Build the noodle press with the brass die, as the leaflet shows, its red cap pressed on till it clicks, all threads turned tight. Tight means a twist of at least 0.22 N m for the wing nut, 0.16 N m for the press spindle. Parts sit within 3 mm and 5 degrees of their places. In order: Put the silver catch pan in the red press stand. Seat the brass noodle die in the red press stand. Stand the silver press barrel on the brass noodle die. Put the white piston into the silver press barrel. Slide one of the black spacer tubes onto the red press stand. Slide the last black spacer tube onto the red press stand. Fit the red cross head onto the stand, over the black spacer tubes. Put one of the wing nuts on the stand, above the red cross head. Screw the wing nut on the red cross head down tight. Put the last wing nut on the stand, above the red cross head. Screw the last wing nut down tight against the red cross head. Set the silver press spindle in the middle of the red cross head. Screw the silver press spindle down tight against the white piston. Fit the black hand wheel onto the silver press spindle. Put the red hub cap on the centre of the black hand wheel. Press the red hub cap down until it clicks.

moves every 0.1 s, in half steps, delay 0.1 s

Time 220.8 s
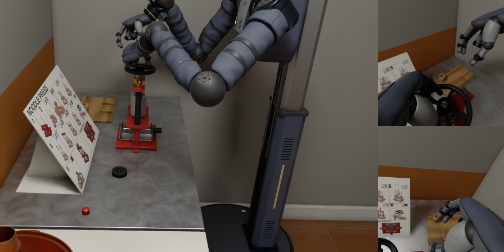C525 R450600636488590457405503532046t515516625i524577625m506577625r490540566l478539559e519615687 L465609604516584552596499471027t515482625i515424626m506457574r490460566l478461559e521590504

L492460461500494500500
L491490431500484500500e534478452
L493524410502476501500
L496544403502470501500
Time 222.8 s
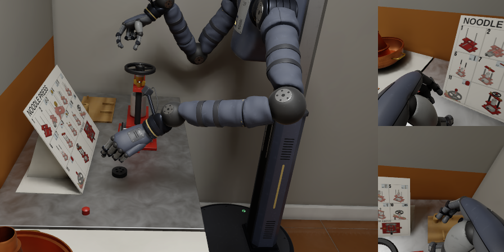C525 R450600636488590457405503532046t515516625i524577625m506577625r490540566l478539559e519616687 L458650511454579541568502573027t515482625i515424626m506457574r490460566l479461559e569588484

L496550413502468501500
L497548419502470501500
L497542425502472501500
L495538433502474501500
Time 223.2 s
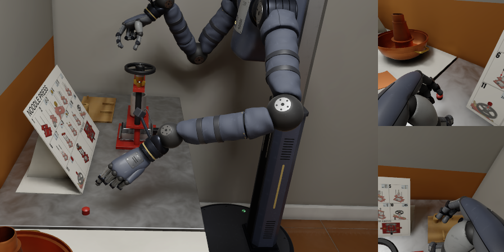C525 R450600636488590457405503532046t515516625i524577625m506577625r490540566l478539559e519616687 L456660493445578531550501587027t515482625i515424626m506457574r490460566l479461559e570595489

L495532442501478503500
L498530450499482502500e488520516
L500522464500486500500
L499510484
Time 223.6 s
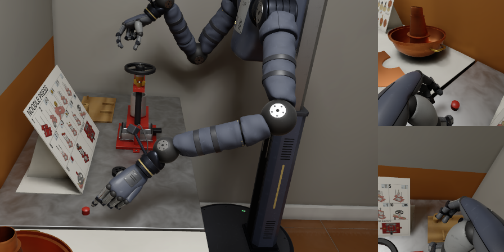C525 R450600636488590457405503532046t515516625i524577625m506577625r490540566l478539559e519616687 L455667480440577523536501593027t515482625i515424626m506457574r490460566l479461559e568601494

hold
hold
hold
L482514505t500497500i500503500
L466530510t500490498i500510498m500500499r500499499l500500499
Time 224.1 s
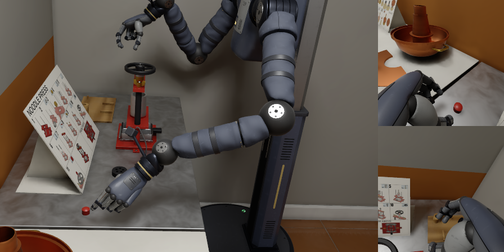C525 R450600636488590457405503532046t515516625i524577625m506577625r490540566l478539559e519616687 L455668479440577522535500594027t515482625i515424626m506457574r490460566l479461559e567602494

L460534514t500497499i500503499m501500500r500499500l501500500
L464532514t500490498i501510498m500500499r500500499l500500499
L472528511t500502501i500499501m500500501r500500501l500500501
L481522506t500496500i500505500m500499500r500500499l500500499
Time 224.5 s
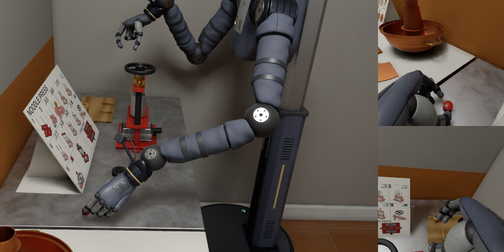C525 R450600636488590457405503532046t515516625i524577625m506577625r490540566l478539559e519616687 L446676482440577522535500594014t515473623i516433624m506457573r490460565l478461559e557608502

L490512502t499504501i499496501m500500501r500500501l500500501
hold
hold
Lt500502500
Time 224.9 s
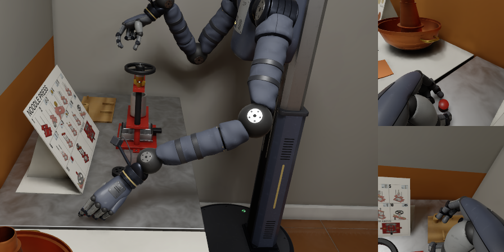C525 R450600636488590457405503532046t515516625i524577625m506577625r490540566l478539559e519616687 L445678483440577522535500594019t515477624i515429625m506457574r490460566l478461560e555609503

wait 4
L503498499
hold
L500500500
hold
Lt500495500i500505500
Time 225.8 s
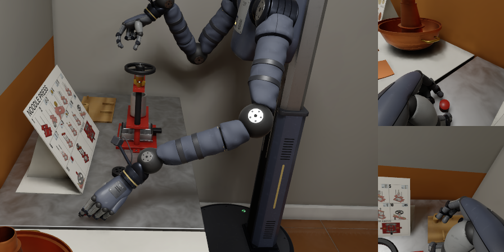C525 R450600636488590457405503532046t515516625i524577625m506577625r490540566l478539559e519616687 L445678482440577522535500594020t515478624i515429625m506457574r490460566l478461560e556609503

hold
Li500505500
Lt500497500i500505500
Lt500497500i500505500
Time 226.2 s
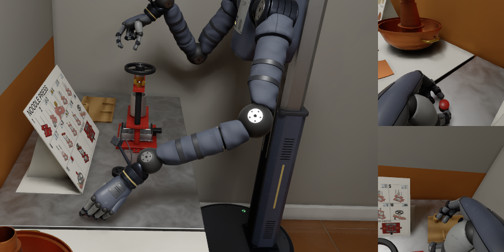C525 R450600636488590457405503532046t515516625i524577625m506577625r490540566l478539559e519616687 L445678482440577522535500594013t515473624i515434626m506457574r490460566l478461560e556609503

Lt500497500i500506500
Lt500496500i500506500
Lt501496499i501506498r500500499l501500499
Lt501489497i502511496m500500497r500500497l501500497
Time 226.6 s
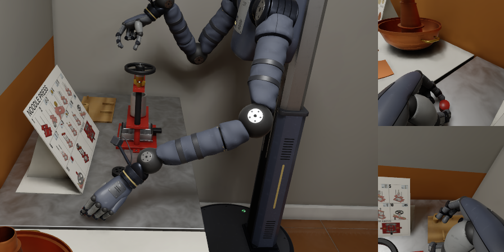C525 R450600636488590457405503532046t515516625i524577625m506577625r490540566l478539559e519616687 L445678482440577522535500594009t515472625i515438626m506457574r490460566l478461560e556609503

Lt502484495i503515494
L502486501t501484495i502514495m500500497r500500497l501500497
L500464504t501483495i502515495m500500497r500500497
L504446520500504500500m500500497r500500497l500500498
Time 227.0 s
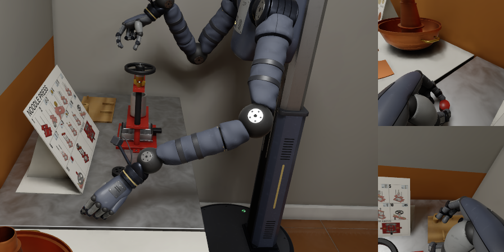C525 R450600636488590457405503532046t515516625i524577625m506577625r490540566l478539559e519616687 L445677483440577522535500594008t515471624i516440625m506457571r490460563l479461557e556608503

L508438544500510500500m500500497r500500497l500500498e526472466
L511434563500512500500
L512432575500514500500m500500497r500499497l500499498
L514432580501516498500
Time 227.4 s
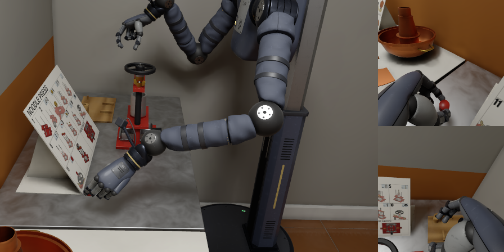C525 R450600636488590457405503532046t515516625i524577625m506577625r490540566l478539559e519616687 L447664491441577525540501592008t515471624i515439625m506456568r490460560l479461554e562604497

L512430579500516500500m500500497l500499498
L512430579500516500500m500500497r499499498e509476478
L512430579502516501500e502476479
L513430578500516500500m500499498r500499499l500499499
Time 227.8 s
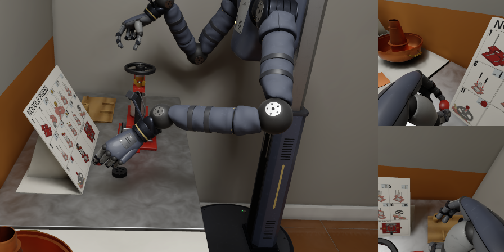C525 R450600636488590457405503532046t515516625i524577625m506577625r490540566l478539559e519616687 L450649508445578531549501587008t515471624i515439625m507456564r490459557l479459552e565599492

L512432579500516500500
L512432579500516500500r500498499
L513434582501516498500
L514438585503516499500e478498500
